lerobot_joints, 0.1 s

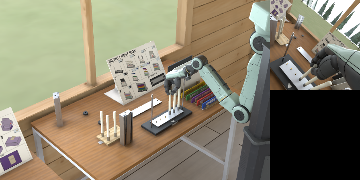R joints -33 1 126 10 -85 -10, 448 309 190, 5 9 -99, 69 72 10, 0, tips 19 47 147, 32 65 150, 7 62 148, -13 51 68. Torso joints 775. Base. Camera -1341 904 1344, 84 -18 -52, -21 -98 -1
{"j1.pos": -33.1, "j2.pos": 0.9, "j3.pos": 125.5, "j4.pos": 10.0, "j5.pos": -84.9, "j6.pos": -9.6, "grip.pos": 0, "thumb_x.pos": 19.0, "thumb_y.pos": 47.2, "thumb_z.pos": 147.3, "index_x.pos": 32.2, "index_y.pos": 65.5, "index_z.pos": 150.2, "middle_x.pos": 7.2, "middle_y.pos": 61.7, "middle_z.pos": 148.0, "ring_x.pos": -13.4, "ring_y.pos": 51.2, "ring_z.pos": 67.8, "t1.pos": 774.9, "forward.pos": 0.0, "left.pos": 0.0, "turn_left.pos": 0.0}

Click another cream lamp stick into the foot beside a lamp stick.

{"j1.pos": -32.9, "j2.pos": 0.2, "j3.pos": 124.0, "j4.pos": 10.1, "j5.pos": -82.9, "j6.pos": -9.9, "grip.pos": 0, "thumb_x.pos": 22.0, "thumb_y.pos": 65.2, "thumb_z.pos": 140.2, "index_x.pos": 28.2, "index_y.pos": 51.8, "index_z.pos": 144.8, "middle_x.pos": 7.0, "middle_y.pos": 55.9, "middle_z.pos": 145.1, "ring_x.pos": -13.4, "ring_y.pos": 51.5, "ring_z.pos": 67.2, "t1.pos": 774.5, "forward.pos": 0.0, "left.pos": 0.0, "turn_left.pos": 0.0}
